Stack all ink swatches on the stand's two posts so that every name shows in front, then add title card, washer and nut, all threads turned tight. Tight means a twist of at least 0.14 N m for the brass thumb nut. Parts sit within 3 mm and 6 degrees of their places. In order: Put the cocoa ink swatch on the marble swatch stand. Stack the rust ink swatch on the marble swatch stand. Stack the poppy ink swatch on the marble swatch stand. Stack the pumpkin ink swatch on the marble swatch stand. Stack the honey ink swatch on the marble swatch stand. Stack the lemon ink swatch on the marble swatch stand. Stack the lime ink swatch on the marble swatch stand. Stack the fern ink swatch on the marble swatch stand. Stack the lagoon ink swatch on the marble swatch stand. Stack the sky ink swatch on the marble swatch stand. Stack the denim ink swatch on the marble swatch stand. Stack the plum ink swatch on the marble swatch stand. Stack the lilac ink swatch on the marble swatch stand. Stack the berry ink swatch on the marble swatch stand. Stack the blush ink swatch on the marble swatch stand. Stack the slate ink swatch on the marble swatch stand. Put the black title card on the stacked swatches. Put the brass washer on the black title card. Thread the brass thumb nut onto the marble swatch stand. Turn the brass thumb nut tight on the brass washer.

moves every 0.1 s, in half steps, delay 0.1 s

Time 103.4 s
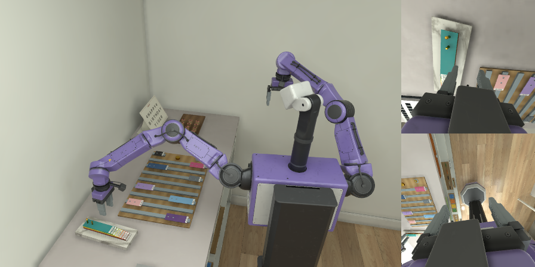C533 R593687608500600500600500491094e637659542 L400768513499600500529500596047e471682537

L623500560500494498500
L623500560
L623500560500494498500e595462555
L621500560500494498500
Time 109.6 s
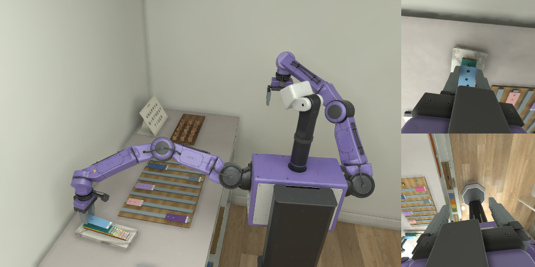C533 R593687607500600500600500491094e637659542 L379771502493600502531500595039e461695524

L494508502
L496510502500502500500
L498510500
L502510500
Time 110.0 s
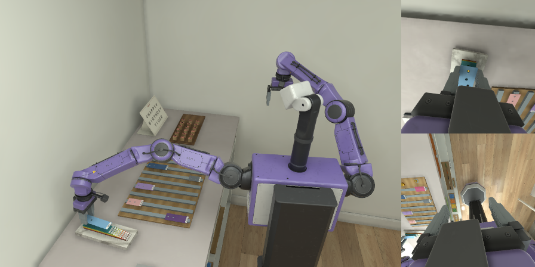C533 R593687608500600500600500491094e637659542 L378772502493600502531500595039e461696523

L502512500
L502510500
L498506500
L496502500
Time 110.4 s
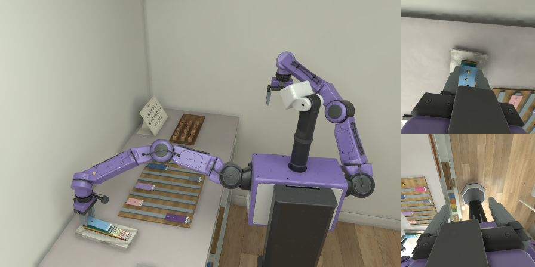C533 R593687608500600500600500491094e637659542 L379775502493600502532500595039e460697523

L496502500
L496504500500500498500
L498506500498500496500
L500510500498500492500
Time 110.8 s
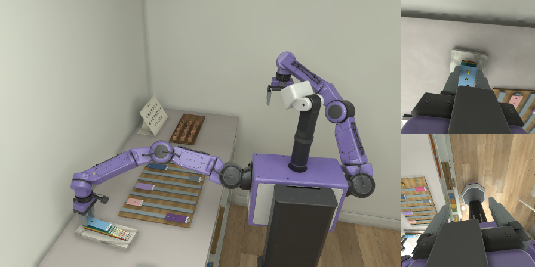C533 R593687608500600500600500491094e637659542 L378775502494600502532500595039e460698522

L500512500497500490500
L502512500497500490500
L502510500
L502510500
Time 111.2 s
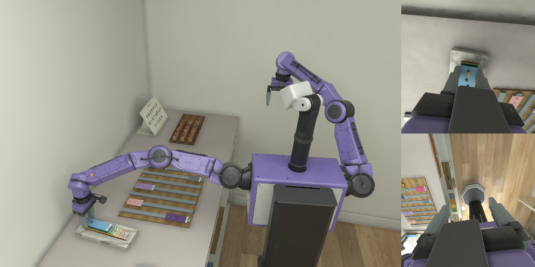C533 R593687608500600500600500491094e637659542 L378777502499600500532500595039e459702520

L500510500
L500510500
hold
hold
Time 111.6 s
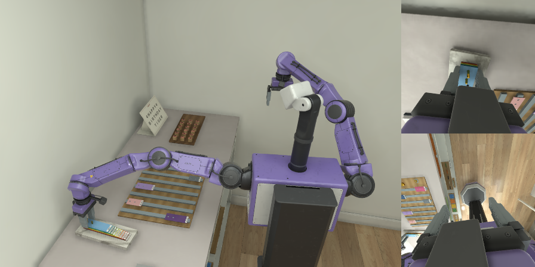C533 R593687608500600500600500491094e637659542 L378779502500600500531500595039e458704519

hold
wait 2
L500498500500500500510
L500498500500500500508
hold
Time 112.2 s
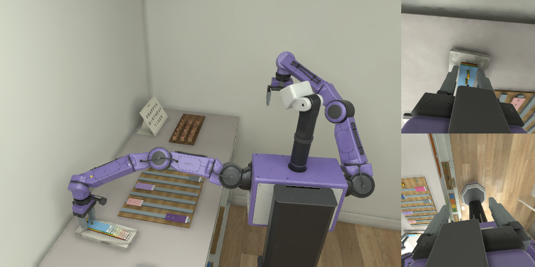C533 R593687608500600500600500491094e637659542 L378779502500600500531500595047e458704519

hold
L502496500
L502478500
L502458504
L511446523
L524446549500498500500
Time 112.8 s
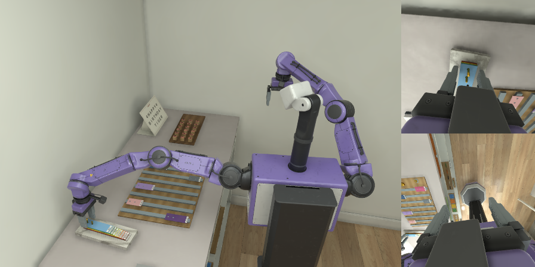C533 R593687608500600500600500491094e637659542 L378776502500600500531500595047e459702519

L540460582
L554476609e544438584
L562492625500498498500
L567498631500496498500
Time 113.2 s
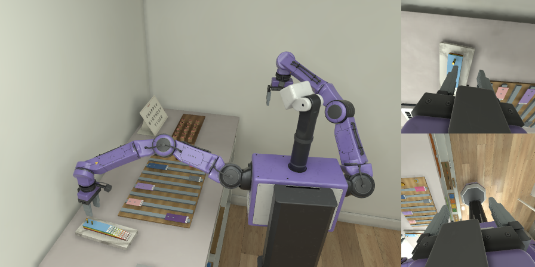C533 R593687607500600500600500491094e637659542 L384768513499600500530500595047e464692529

L567500631
L567500631500496498500
L565500629500496500500e558476569
L565500629500494500500e557484565
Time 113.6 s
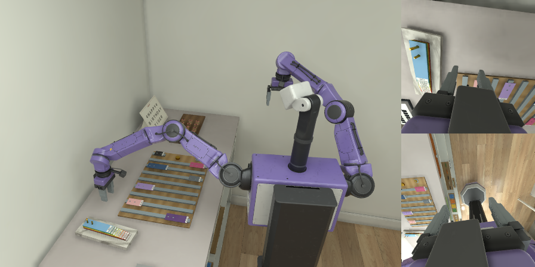C533 R593687608500600500600500491094e637659542 L395768536500600500529500596047e473684543

L565500629e557490561
L565500631502494498500e555494553
L565498629e553496549
L565498629502496498500
